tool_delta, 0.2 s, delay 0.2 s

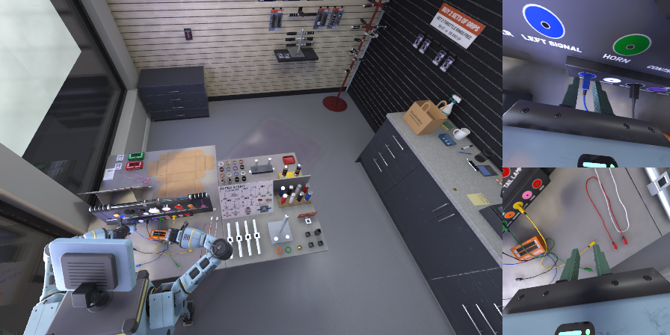R -391 1417 403, 6 98 20, 96 0 -27, 26. L -844 1584 549, -10 78 61, 99 0 15, 26. Base. Camera 1642, 3 82 57, 100 -3 0

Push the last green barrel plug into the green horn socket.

R459479519479514569500 L497491443500496501500 B500500500
